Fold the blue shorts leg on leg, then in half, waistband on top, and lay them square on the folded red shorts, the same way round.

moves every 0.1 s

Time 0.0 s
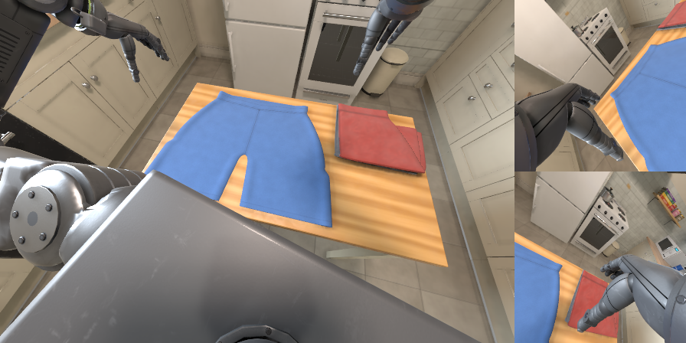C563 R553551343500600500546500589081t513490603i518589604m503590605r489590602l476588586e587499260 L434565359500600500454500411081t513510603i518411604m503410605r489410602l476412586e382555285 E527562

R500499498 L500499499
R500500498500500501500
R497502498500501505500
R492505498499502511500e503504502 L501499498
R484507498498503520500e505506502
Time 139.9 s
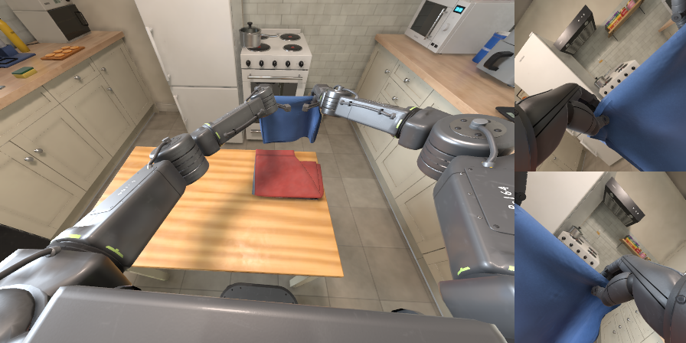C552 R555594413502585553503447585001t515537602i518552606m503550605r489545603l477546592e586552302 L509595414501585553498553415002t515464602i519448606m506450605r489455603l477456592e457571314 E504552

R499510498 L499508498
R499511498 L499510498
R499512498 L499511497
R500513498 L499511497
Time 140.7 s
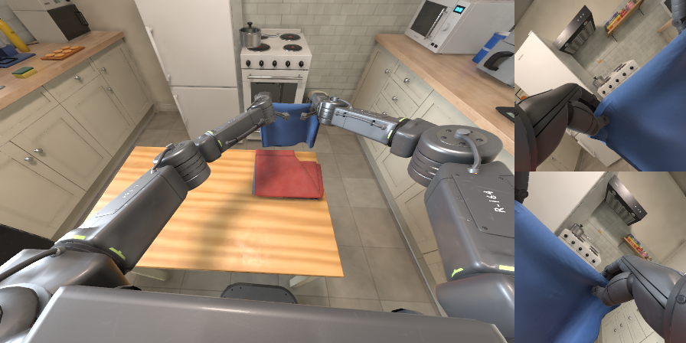C552 R556602412502585553502447585001t515537602i518553606m503550605r489545603l477546592e585558303 L509602414502584553497554416002t515464602i519448606m506450605r489455603l477456592e458575312 E504552

R499511488e504505497 L499510488e494506500
R499510484 L499510484
R499509481 L498510481
R499509480 L498510480
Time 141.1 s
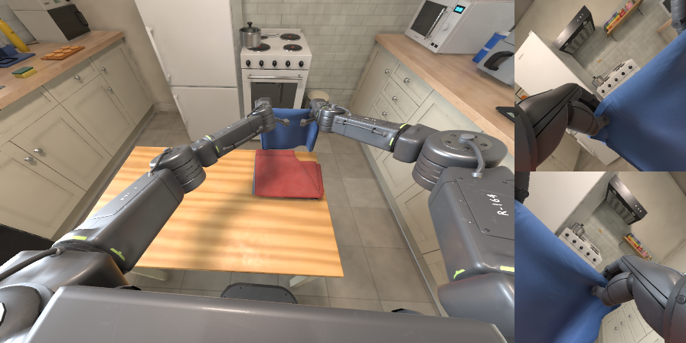C552 R556606408502585553502447585001t515537602i518553606m503550605r489545603l477546592e588559301 L509606410502584554497554416002t515464602i519448606m506450605r489455603l477456592e454578312 E504552

R499508479 L498509479
R499508479 L498509479
R498508478 L498508478
R498508478 L497508478
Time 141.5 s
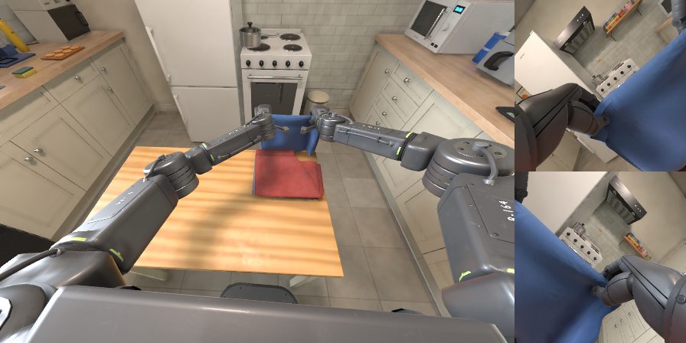C552 R555609402502585553502447585001t515537602i518553606m503550605r489545603l477546592e593561298 L509609404502584554498554416002t515464602i519448606m506450605r489455603l477456592e449582310 E504552

R498508478 L498508478
R498508478 L498508478
R498509478e509504493 L498509478
R498509478e508503494 L497510478
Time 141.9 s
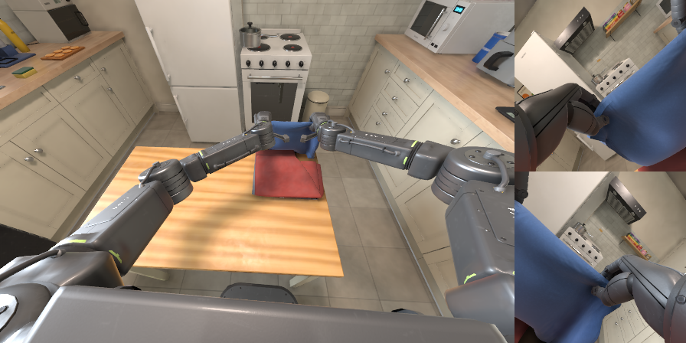C552 R555612396502585553502447585001t515537602i518553606m503550605r489545603l477546592e597563295 L509612397502584554497554416002t515464602i519448606m506451605r489455603l477456592e445587309 E504552

R498510478 L497510479
R498510479501500500500 L498510479
R498511480 L498510480501500500500e492508495
R498510481 L498510481
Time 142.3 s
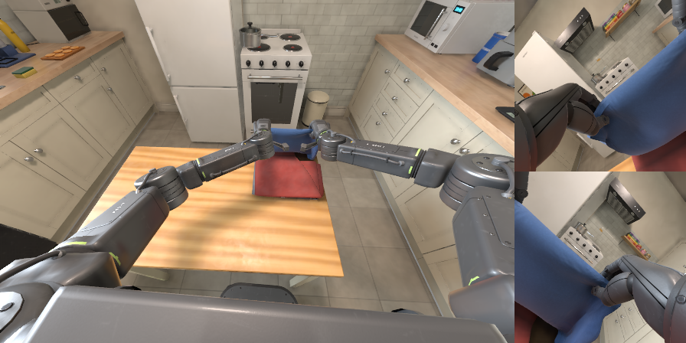C552 R555616389502584554502446584001t515537602i518553606m503550605r489545603l477546592e600564292 L508616391502584554497554416002t515464602i519448606m506451605r489455603l477456592e441590306 E504552

R498509482 L498510482
R498509482 L497509482
R498508483 L498508483
R498508484 L498508484
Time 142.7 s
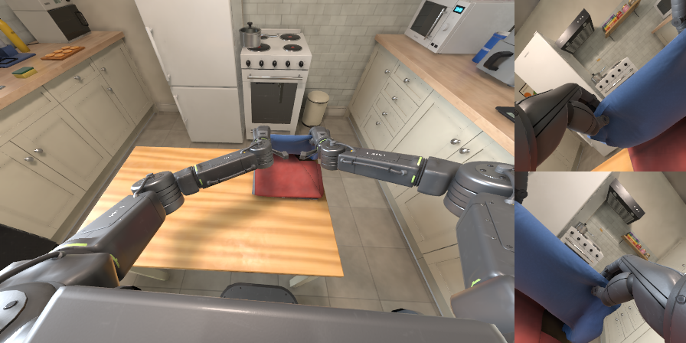C552 R554619384502584554502446584001t515537602i518553606m503550605r489545603l477546592e602567290 L508619385502584554497554416002t515464602i519448606m506451605r489455603l477456592e439593305 E504552

R499507486501500500500 L498507486
R499506488 L498507488
R499504491
R499502495 L499502495
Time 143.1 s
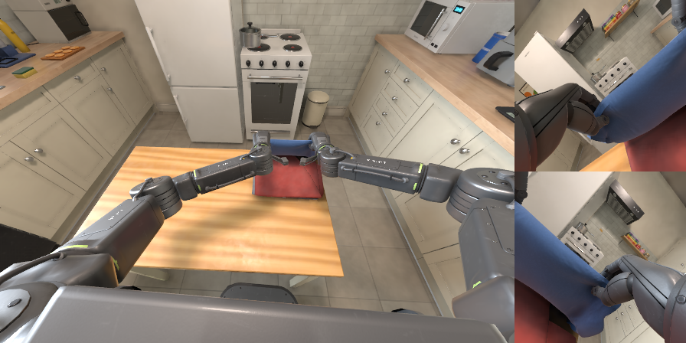C552 R554622380502584555502445584001t515537602i518553606m503550605r489545603l477546592e604568288 L507622381502584554497554416002t515464602i519448606m506450605r489455603l477456592e437595303 E504552

L499499497501500500500
L499499498
hold
hold
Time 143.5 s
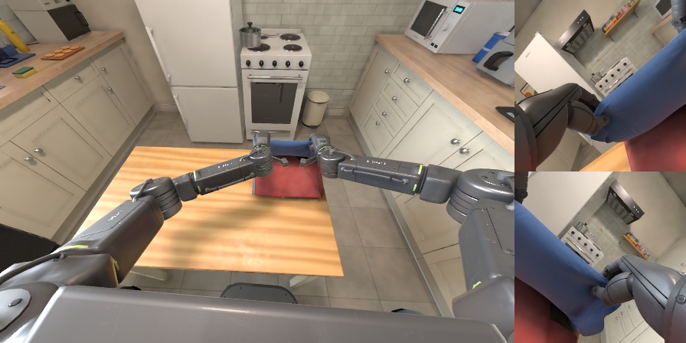C552 R554622380502584555502445584001t515537602i518553606m503550605r489545603l477546592e604569288 L507622381502584555497555417002t515464602i519448606m506450605r489455603l477456592e437595303 E504552

hold
hold
R499499499
hold
R499500499
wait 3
R500500496 L499500495
R499502492 L499503492
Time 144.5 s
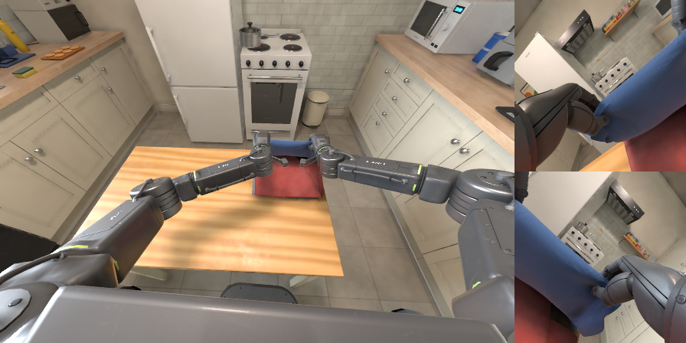C552 R554622380502584555502445584001t515537602i518553606m503550605r489545603l477546592e604569288 L508622381502584555497555417002t515464602i519448606m506450605r489455603l477456592e437595303 E504552

R499504489e502500498 L499505489
R499506487 L499506487
R499507485 L499507485501499500500
R499508484 L499507484
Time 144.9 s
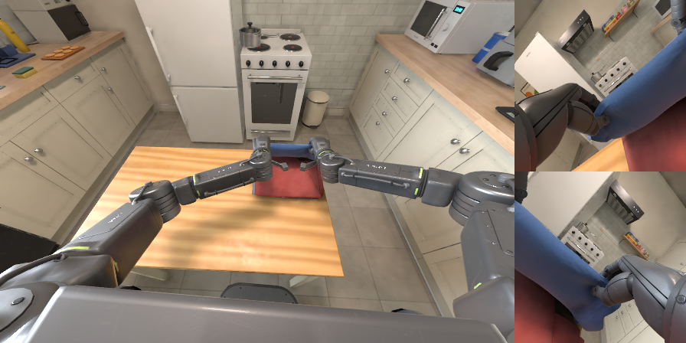C552 R554624377502584555502445584001t515537602i518553606m503550605r489545603l477546592e605569287 L507624378502584555497555417002t515464602i519448606m506450605r489455603l477456592e436597301 E504552

R499509483501500500500 L499509483e497505495
R499510482 L499510482
R499511482 L499511481
R499512481 L498512481
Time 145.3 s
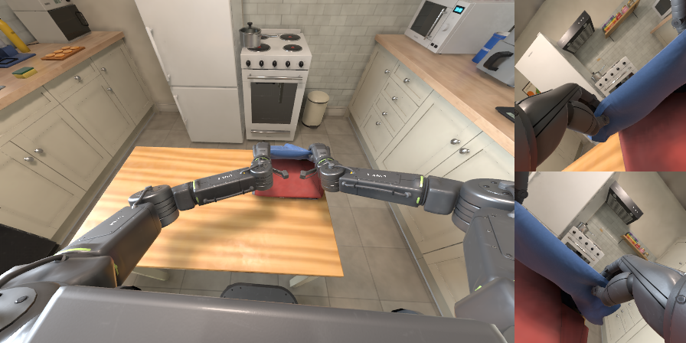C552 R554628371502583555502445583001t515537602i518553606m503550605r489545603l477546592e606572284 L507628372502583556498556417002t515464602i519448606m506450605r489455603l477456592e435599299 E504552

R499512480 L498512480
R499513480501500500500 L498513480501500500500
R499513480 L499514480
R499515480 L499514480
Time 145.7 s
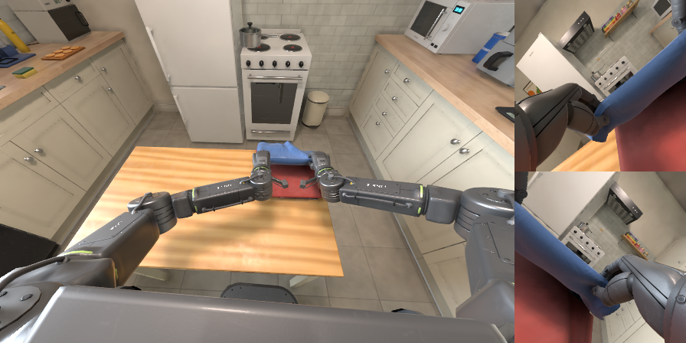C552 R554632365502583556502444583001t515537602i518553606m503550605r489545603l477546592e608575281 L507632366502583556498556417002t515464602i519448606m506450605r489455603l477456592e434603296 E504552

R499515480501500500500e501507495 L499515480501499500500e500517484
R498515480 L499515480e501521479
R498514481501500500500 L499515481e502523475
R498514482 L499514482501500500500e502521475
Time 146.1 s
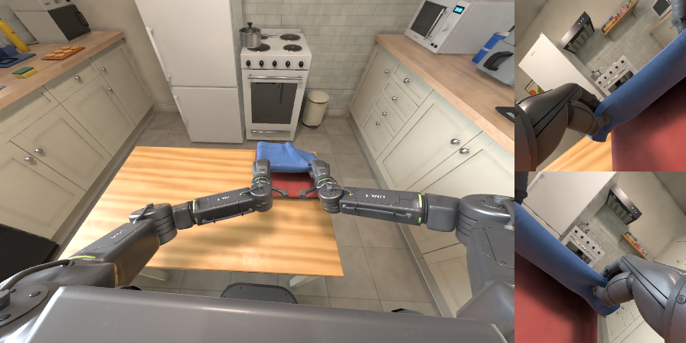C552 R553637359502582557502443582001t515537602i518553606m503550605r489545603l477546592e608577280 L507637360501582557498557418002t515464602i519448606m506450605r489455603l477456592e434608290 E504552

R498514483 L498514483e502518477
R499512485 L498513484e502515480
R499512485 L498512486e502513483
R499511487 L499511487e502511484
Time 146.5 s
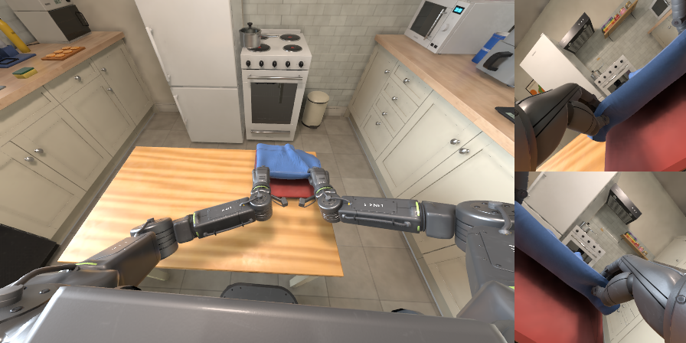C552 R553642354502582557502443582001t515537602i518553606m503550605r489545603l477546592e608580278 L507642355501582557498557418002t515464602i519448606m506450605r489455603l477456592e434614283 E504552

R499510487 L499510488e502510485
R499509489 L499509489e502509486
R499508490 L499508490
R499507491 L499507491
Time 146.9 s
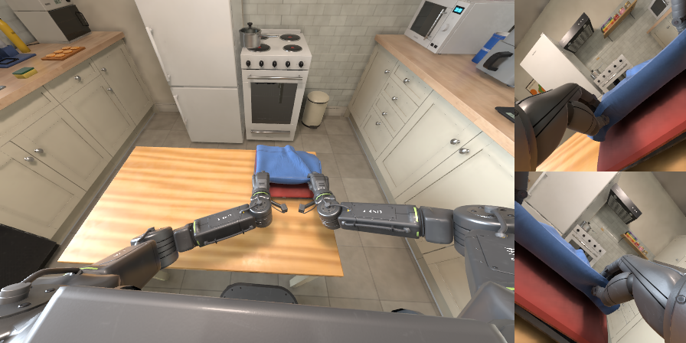C552 R553645351502582557502443582001t515537602i518553606m503550605r489545603l476546592e608581277 L507645352501582557498557418002t515464602i519448606m506450605r489455603l477456592e435617279 E504552

R499506492 L499507492
R499505493 L499506492
R499503495 Lr502509496
hold
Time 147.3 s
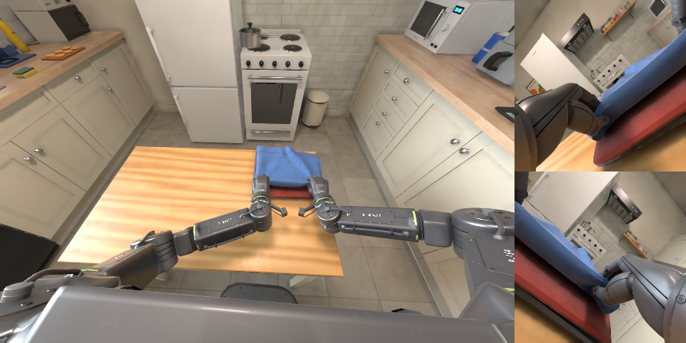C552 R553647349502582557502443582001t515537602i518553606m503550605r489546603l476546592e608583276 L507647350501582557498557418002t515464602i519448606m506450605r489455603l477456592e435618277 E504552

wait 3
R499499498
hold
R499499497 L499499498
L499499497e502504494
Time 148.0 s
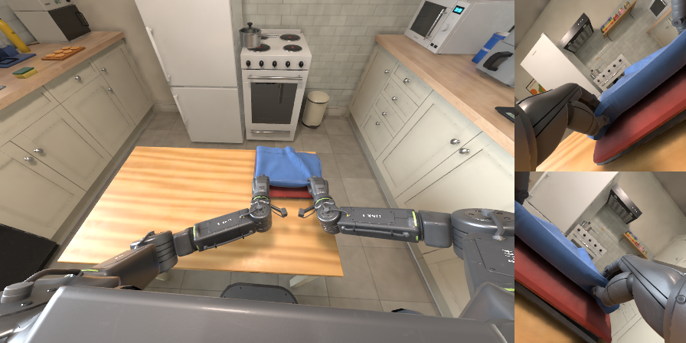C552 R553647348502582557502443582001t515537602i518553606m503550605r489546603l476546592e608583276 L507647350501582557498557418002t515464602i519448606m506451605r490456603l477456592e435618277 E504552

R499498497 Le503505491
R500498497501500500500 L499499497
L499499497
R500499497t504533477i499475488m501487494 Lt504466478i498527487m498513494r501507497
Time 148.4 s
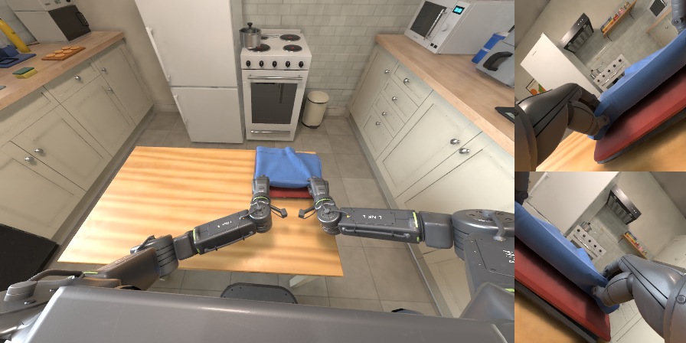C552 R553647348501582558502442582001t515537602i518553606m503550605r489546603l476546592e609583276 L507647349501582557498557418002t515464602i518448606m506451605r490456603l477456592e435619275 E504552

R499498498t502527484i499479491m501489495 L499499498t502473484i498523490m498511495r500506497
R499498498t501523488i499482493m501491496 L499498498t501476488i498521492m498509496r500505497
Rt500517492i501485495m500493497r501499499l500501500 Lt501483492i499517494m499507497r500502498l500499500
R500497498t499503499i503492498m500498499r500503500l500505500 L499498498t499496499i501509497m499502499r501497499l500495500
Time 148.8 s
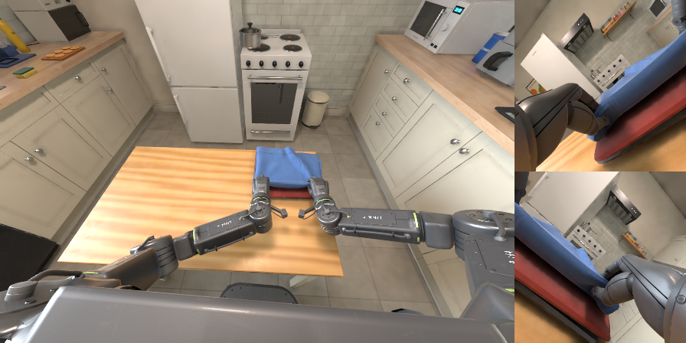C552 R553647347502582558502442582002t516536603i517552606m503550605r489546603l476546592e609583276 L507647349501582557498557418003t515465603i514449606m503451605r489456602l477455592e435619274 E504552

Rt497491502i502499500m500502500r500507500l501506500 L499497498t498508501i503500499m500497500r501492499l500490500
R499496498i501498500m500501500r500505500l500506500 L499496498t498506501i502501499m500499500r500494500l499493500
R499496499t497488501i500504500m500506500r500507499l500507500 L499496499t497511501i502496499m500493500r500489500l500494500
R499496499t498494500i500501500m500501500r500501500l500503500 L499496499t498506500i502498499m500497500r500496500
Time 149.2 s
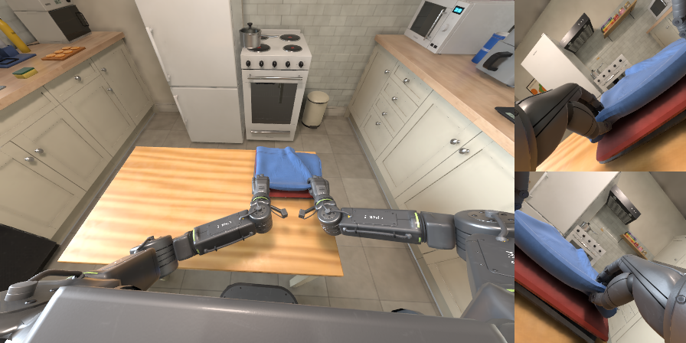C552 R553646347502582558502442582015t513525605i518553606m503553606r489553602l477554592e609583275 L507646349501582557498557418015t513475605i518447605m503447605r489446602l477447592e435619275 E504552

R499496499t499491499i500506499m500506499r500506500l500507500 L499496499t498511500i501493500m500493500r500493500l500493500
R499496499t500499500i500501500m500501500r500501500l500502500 L499496499t500502500i500498500m500499500r500499500l500497500
R499495499t500496500i500506500m500506500r500507500l500507500 L499496499t500505500i499493501m500494500r500494500l500492500
Rt501499500i500503500m500503500r500503500l500503500 L500496499t501500500i499498500m500498500r500497500l500497500
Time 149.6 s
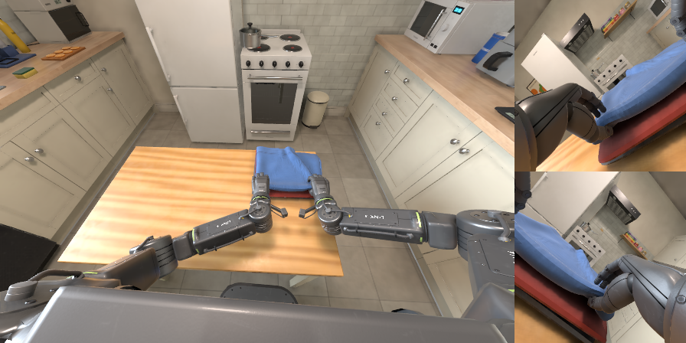C552 R553645347502582557502442582024t512520605i518557606m503557605r489558602l477560592e610582275 L506645349501582557498557418026t512481605i518442605m503442605r490442602l477440592e435619275 E504552

R499496499t500494500i500508500m500508500r500508500l500508500 L500496499t501505500i500493500m500492500r500492500l500492500
R499497498t500499500i500501500m500501500r500501500l500501500 L500496498t501500500i500499500m500498500r500499500l500499500
R499497498t500495500i500505500m500505500r500505500l500505500 Lt500504500i500495500m500495500r500495500l500495500e501503495
R499497497 L499498497t500503500
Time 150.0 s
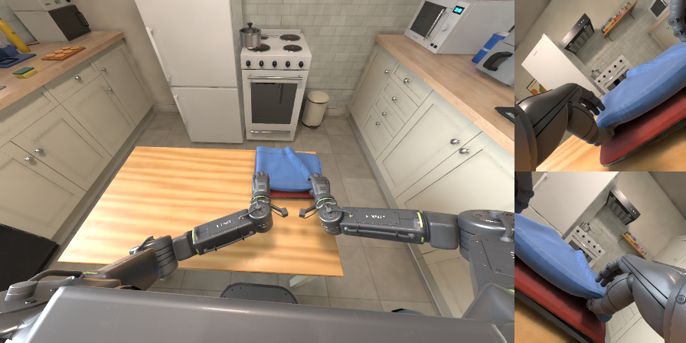C552 R553644347502582558502442582033t512516605i518562606m503562605r489562602l477565592e610582275 L507644348501582557498557418034t513484605i518438605m503437605r490437602l477435592e435619274 E504552

R499497496 L499498496r500497500e503506489
R499497494499500500500t500499500m500501500 L499497494499500500500e503506489
R500497492t500499500i500501500m500501500r500501500 L499497492t500501500i500499500e503506487
R500497490498500500500 L499497490498500500500e502506487
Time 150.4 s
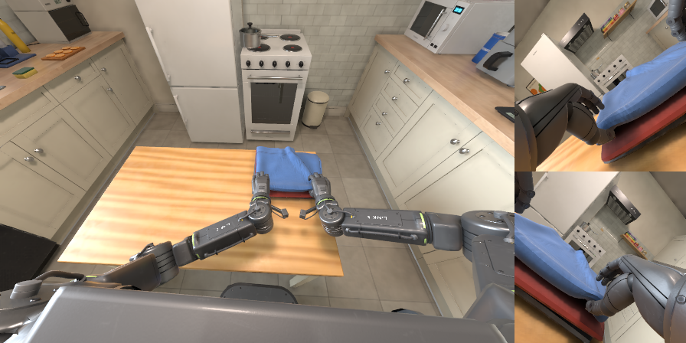C552 R553643345502582557502443582038t512514605i518565605m503565605r489565602l477567592e611581274 L507643346502583556498556417038t513486605i518435605m503435605r489435602l477433592e436621271 E504552

R499496489 L499497489e502506486
R499496487498500500500l500501500 L499496487498500500500m500499500r500499500l500499500e502506485
R498496486 L499496486e502506484
R499496486498500500500 L499496486498500500500e502506484
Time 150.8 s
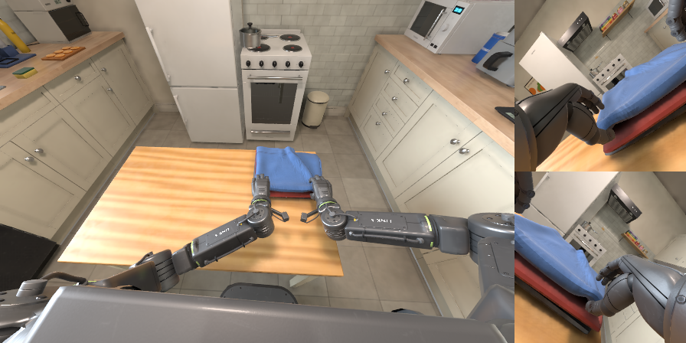C552 R553642342501583555502445583039t512514605i518565605m503565605r489565602l476567592e612580273 L507642343502584555498555416039t513486605i518435605m503435605r489434602l477433592e436623266 E504552

R499497485 L498497485e502506484
R499497486t500499500i500501500r500501500 L498497485t500501500e503505483
R498497486499500500500 L498497486499500500500e503505483
R498497487 L499497487e504504484
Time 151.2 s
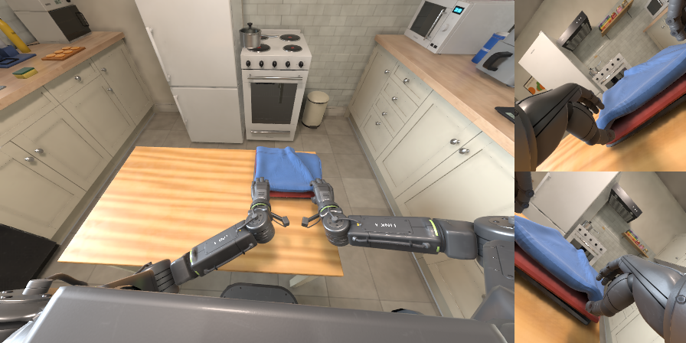C552 R553642337501584554502446584039t512513605i518565605m503565605r489566602l476567592e613580271 L506642339502585553498553416039t512487605i518435605m503434605r489434602l476433592e437625261 E504552

R499498490 L499498491
hold
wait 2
R499499499
hold
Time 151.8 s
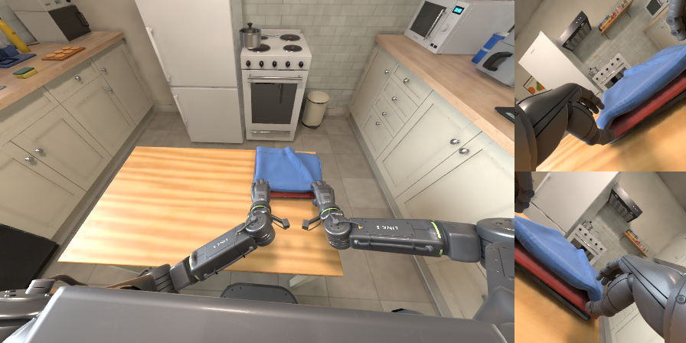C552 R553641335501584554502446584040t512513605i518566605m503565605r489566602l476567592e614580270 L506641337502585553498553415040t512487605i518435605m503434605r489434602l476433592e438626258 E504552

hold
hold
L500500499
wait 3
R500496499498500500500t500498500i500501500m500502500r500502500l500502500 L498496499499500500500t500502500i500498500m500498500r500498500l500498500
R502492499497499500500i500502500m500503500l500503500 L497491498497501500500i500497500
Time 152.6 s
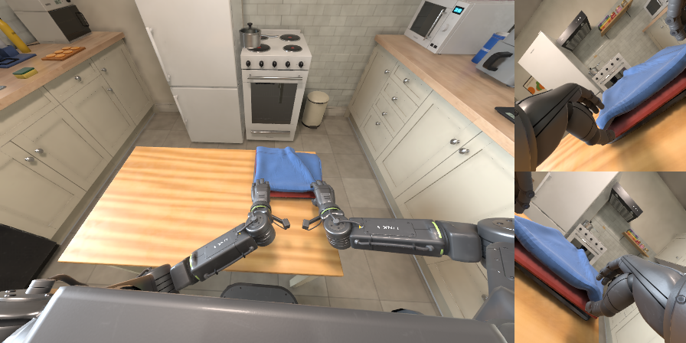C552 R553641335501585553502447585040t512513605i518566605m503565605r489566602l476568592e614580270 L506641336502585553497553415040t512487605i518435605m503434605r489434602l476432592e438626258 E504552

R503487499495498500500t500497500i500503500m500504500r500503500l500503500 L495487498496501500500t500503500i500496500m500497500r500497500l500497499
R505485499494498500500m500502500 L494485498495502500500i500498500e500501499
R506483499494498499500t500496500i500504500m500504500r500504500l501503500 L492483498494502500500t500504500i500496500m500496500r500496500l501496500e500501499
R508482499493498500500t501498500i500502500m500502500r500502500 L490482498493502500500t500502500i500498500m500498500r500498500l500498500e501501497
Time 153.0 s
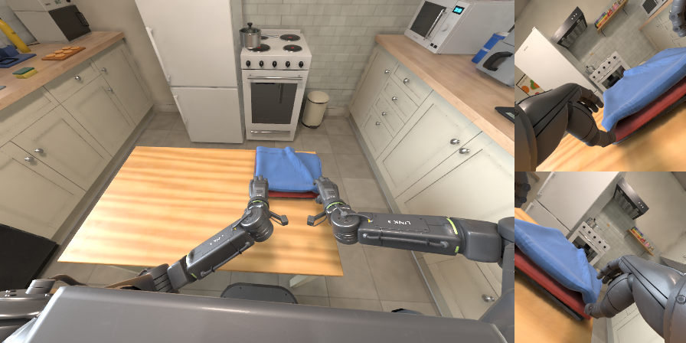C552 R555636335501588547500453588048t512509605i518570605m503570605r489570602l477572592e617575269 L504636336502588547496547412048t512491605i518430605m503430605r489430602l477427592e437626258 E504552

R509481499493497500500t501495500i500505500m500505500r500505500l500505499 L488481498493503501500t500505500i500495500m500495500r500495500l500496500e499500500
R511480500492497500500t500498500i500502500m500502500r500502500l500502500 L487481498492503501500t500502500i500498500m500498500r500498500l500499500
R513480500491497499500t500494500i500506500m500505500r501506500l500505499 L485480498492503501500t500506500i500495500m500494500r500494500l501497499e499499502
R515480501490496499500t500497500i500503500m500502500r501502500l500501500 L484480499491503501500t500503500i500498500m500498500r500498500l500498499e503500500
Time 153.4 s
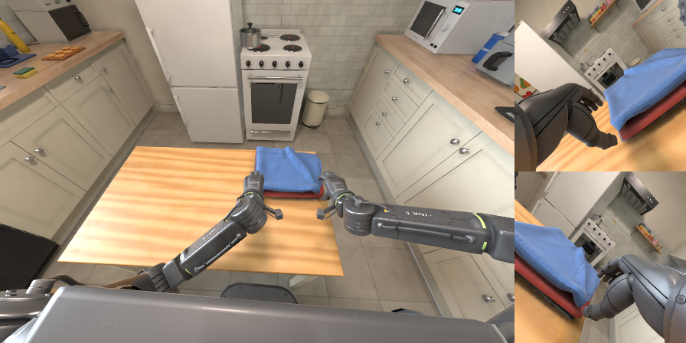C552 R558631335499592540498460592055t513506605i518573605m503573605r489574602l477576591e621569265 L501631335503592540493540409055t512494605i518427605m503427605r489426602l477425592e437626258 E504552

R518481501490496499500t500494500i500506500m500506500r500506500l500504498 L482480500490503501500t500506500i500494500m500494500r500494500l500494498e507501498
R520481502490495499500t500497500i500502500m500503500r500503500l500502499 L480480501490503501500t500503500i500497500m500497500r500497500l500498500e527506485
R522480503489495499500t500494500i500505500m500506500r500506500l500505498 L477479501490503501500t500506500i500494500m500494500r500494500l500496499e556508469
R524480504489495499500t500496500m500503500r500503500 L477482501490503501500t500503500i500497500m500497500r500497500e581504459
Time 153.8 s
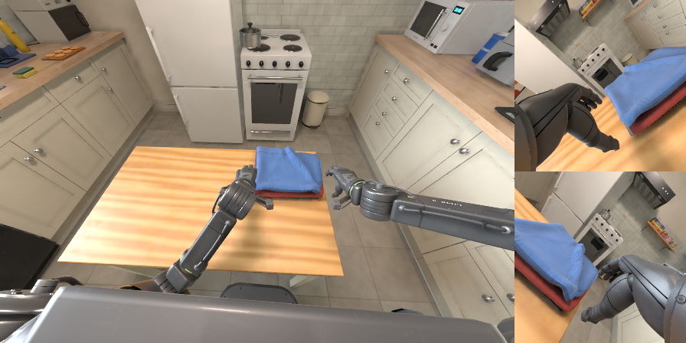C552 R565625335499596527492473596068t513499605i518579606m503579605r490580603l477579590e624561260 L494624335504596528488528405068t512501605i518420605m503420606r489420602l477420590e444627254 E504552

R526481505489495499500t500495500i500505500m500505500r500505500l499506497 L481489500t500505500i500495500m500495500r500495500l500495498e569499467
R526482506490495499500 L488496499496501502500e543497481
R519487505493496499500 Le518498493
hold
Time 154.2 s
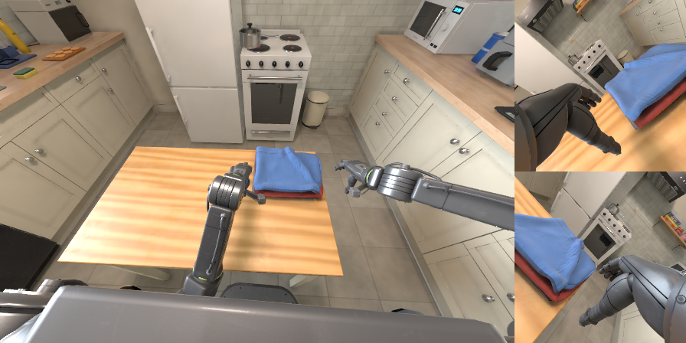C552 R573620337499599517486483598075t512495605i518583606m503583605r490584603l477581589e626555256 L490622335503597523486523404075t512505605i518417605m503417606r489416602l477417588e461627246 E504552

hold
hold
hold
hold
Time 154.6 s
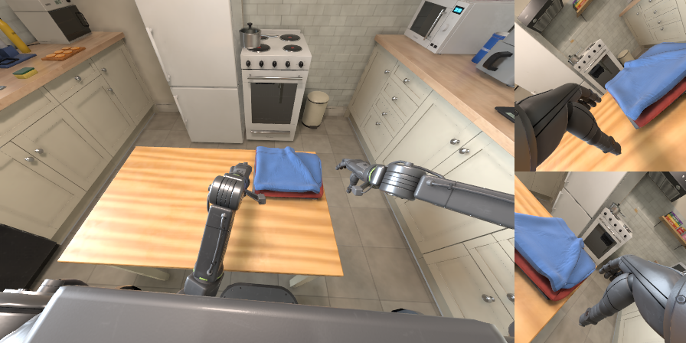C552 R573619337499599516486484598075t512495605i518583606m503583605r490584603l477581589e626555255 L490622335502597523487523404076t512505605i518417605m503417606r489416602l477416588e461627246 E504552

B496500500
B485500500
B469500500
B455500500
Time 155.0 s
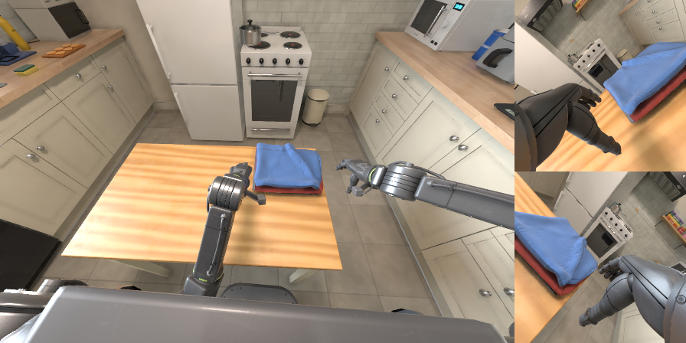C553 R573620335499599516486484598075t512495605i518583606m503583605r490584603l477581589e626555254 L490622334502597523487523404076t512505605i518417605m503417606r489416602l477416588e461627245 E504552

B446500500
B442500500
L499501501 B445500500
B454500500
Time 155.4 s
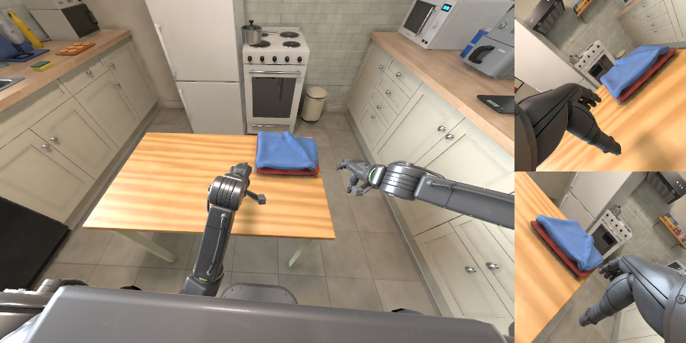C552 R573619338499599517486483598075t512495605i518583606m503583605r490584603l477581589e626555259 L490622336502597523487524404076t512505605i518417605m503417606r489416602l477416588e462627250 E504552

B467500500
B483500500
hold
hold
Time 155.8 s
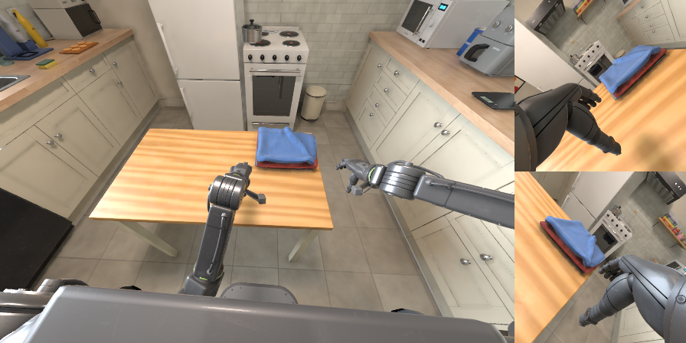C552 R573619338499599517486483598075t512495605i518583606m503583605r490584603l477581589e626555256 L490622336503597523487523404076t512505605i518417605m503417606r489416602l477416588e461627247 E504552

hold
hold
hold
hold
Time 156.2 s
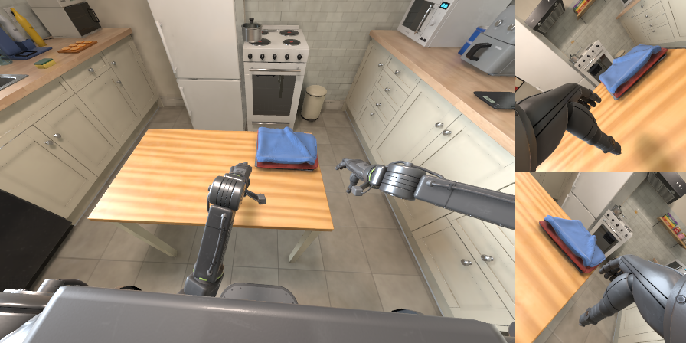C552 R573619337499599517486483598075t512495605i518583606m503583605r490584603l477581589e626555255 L490622335503597523487523404076t512505605i518417605m503417606r489416602l477416588e461627246 E504552

hold
hold
hold
hold
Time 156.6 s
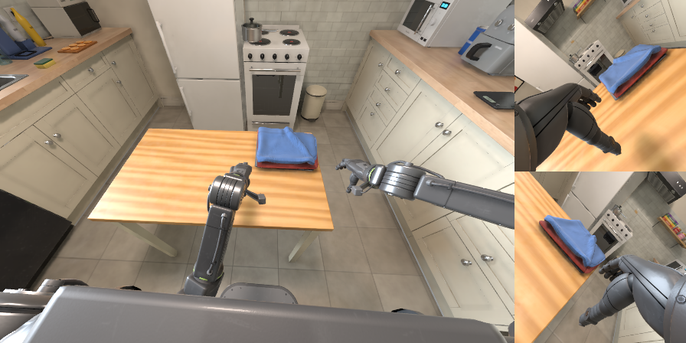C552 R573620337499599516486484598075t512495605i518583606m503583605r490584603l477581589e626555255 L490622335502597523487523404076t512505605i518417605m503417606r489416602l477416588e461627246 E504552

hold
hold
hold
hold
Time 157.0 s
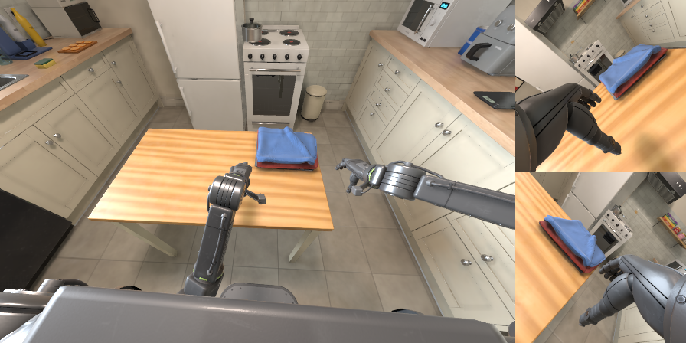C552 R573619337499599516486484598075t512495605i518583606m503583605r490584603l477581589e626555255 L490622335502597523487523404076t512505605i518417605m503417606r489416602l477416588e461627246 E504552

hold
hold
hold
hold
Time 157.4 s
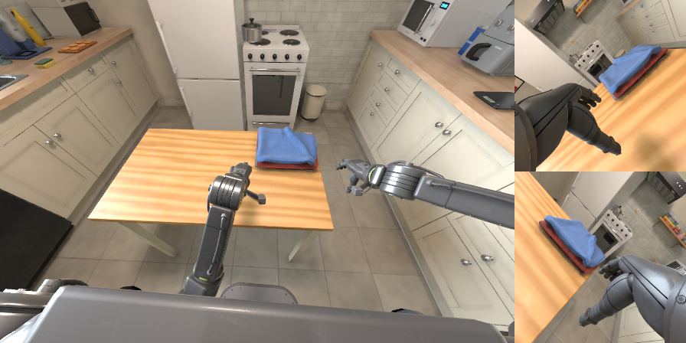C552 R573619337499599516486484598075t512495605i518583606m503583605r490584603l477581589e626555255 L490622335502597523487523404076t512505605i518417605m503417606r489416602l477416588e461627246 E504552

done
